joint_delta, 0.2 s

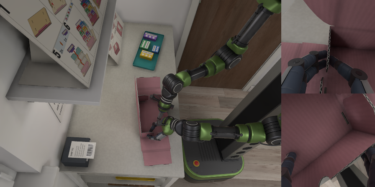R joints -25 8 86 15 -72 143, 477 -25 835, -11 -22 -97, -48 -84 24, 126, tips 0 -75 145, 12 74 146, -12 74 146. L joints -9 -6 90 46 -45 62, 563 112 835, 69 5 -72, 5 -100 -2, 0, tips 0 7 146, 12 -9 146, -12 -8 148. Torso joints 709. Base. Camera 711 508 1823, -10 -55 -83, -99 8 7

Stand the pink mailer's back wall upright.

R491520452474486509491t500505503i500499501m500499500 L501502497500498500500i500500500 T499 B500500500
